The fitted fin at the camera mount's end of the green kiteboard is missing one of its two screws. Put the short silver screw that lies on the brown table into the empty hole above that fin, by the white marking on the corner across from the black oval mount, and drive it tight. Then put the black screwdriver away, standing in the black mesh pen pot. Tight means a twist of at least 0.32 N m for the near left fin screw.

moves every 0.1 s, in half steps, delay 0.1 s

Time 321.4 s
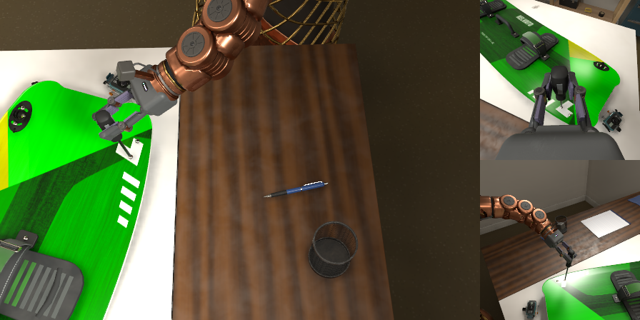C562 R436716380419548467457489590026e499664456

R500502500499460492500
R500502500500458493500
R498500499499458492500
R498500499499458492500
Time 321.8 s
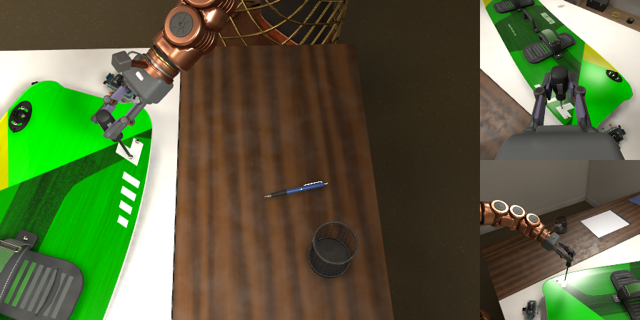C562 R436716380432550446434492575026e483657468

R497498500499458492500
R500500500499458492500
R499498502498458493500
R499500502498456493500
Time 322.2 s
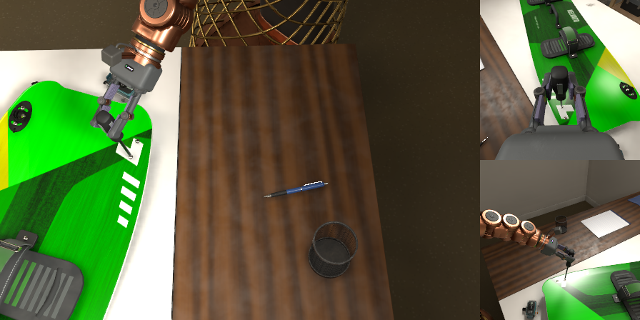C562 R437715379453552429415496553026e468655478

R497500500499456494500
R497500500498458493500
R499498502498460493500
R499498502498458493500e466480495
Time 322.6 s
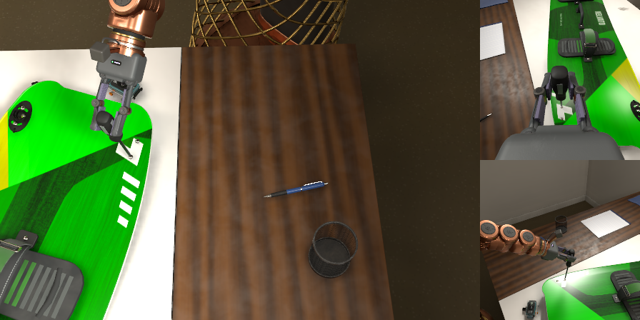C562 R437715379477553418404499527026e457652483

R499506502498456493500
R496508505499456492500e453510492
R498498503498458493500e456510489
R499498502498458493500
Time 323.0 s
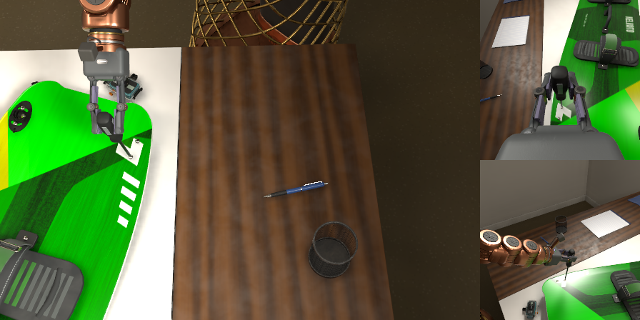C562 R437716379503553415400504498026e450650481

R502502501498458493500
R497500500495458494500
R498502503496458492500
R496502502496470495500
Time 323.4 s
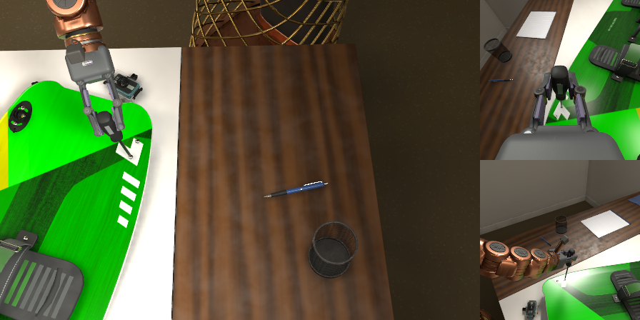C562 R437715379530552420405507470026e441654478

hold
R502502501
hold
hold
